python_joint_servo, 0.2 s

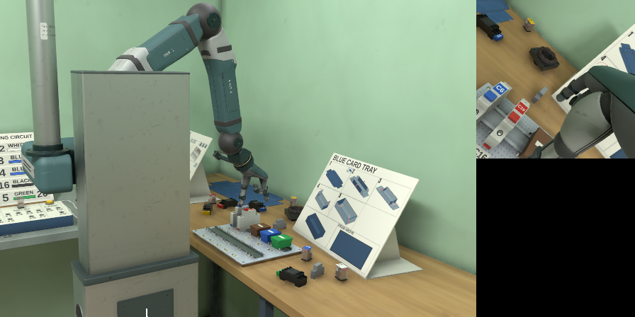R joints 82 48 121 -27 6, 149 -490 127, 6 -1 -100, 6 -100 1, 60, tips 15 -4 125, 14 98 126, 6 43 68. Torso joints 792. Base. Camera -1122 359 556, 84 -52 -19, -52 -85 2
arm.servo_j([1.426, 0.840, 2.117, -0.479, 0.100])
arm.gripper.move(0.060)
arm.move_thumb(0.015, -0.004, 0.125)
arm.move_index(0.014, 0.098, 0.126)
arm.move_middle(0.006, 0.043, 0.068)
torso.move(0.792)
base.move(0.000, 0.000, 0.000)

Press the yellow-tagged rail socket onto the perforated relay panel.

arm.servo_j([1.301, 0.806, 2.130, -0.475, 0.009])
arm.gripper.move(0.066)
arm.move_thumb(0.015, -0.009, 0.125)
arm.move_index(0.015, 0.102, 0.125)
arm.move_middle(0.006, 0.043, 0.072)
